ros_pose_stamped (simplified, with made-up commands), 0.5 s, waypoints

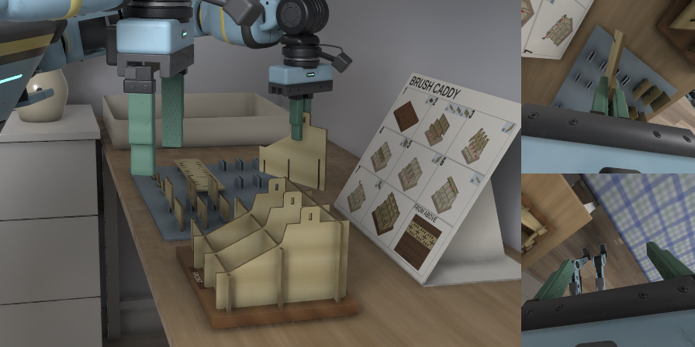R 462 -276 1042, -1 1 -100, 1 -100 -1, 110. L 555 392 931, 1 1 -100, -70 -71 -1, 3. Base. Camera 637 -994 1200, -10 96 -24, 99 11 2
right_pose: {position: {x: 0.4621, y: -0.2760, z: 1.0415}, orientation: {x: -1.000, y: -0.005, z: 0.003, w: 0.003}}
right_gripper: {position: 0.1100}
left_pose: {position: {x: 0.5555, y: 0.3925, z: 0.9307}, orientation: {x: -0.925, y: 0.380, z: -0.001, w: 0.007}}
left_gripper: {position: 0.0035}
base: {forward: 0.0000, left: 0.0000, turn_left: 0.000}

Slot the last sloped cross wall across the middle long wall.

left_pose: {position: {x: 0.5238, y: 0.2902, z: 0.9813}, orientation: {x: -0.996, y: 0.092, z: 0.001, w: 0.007}}
left_gripper: {position: 0.0005}
base: {forward: -0.0002, left: -0.0002, turn_left: 0.000}
